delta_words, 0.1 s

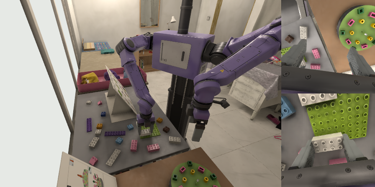R 29 625 579, 0 100 0, 97 0 23, 62. L 227 434 416, 0 100 0, -19 0 -98, 94. Base. Camera 667, 0 53 85, 100 0 0

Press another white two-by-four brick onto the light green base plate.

R left 1 down 6 away 1 ccw 1 close 10 L right 0 B500500500
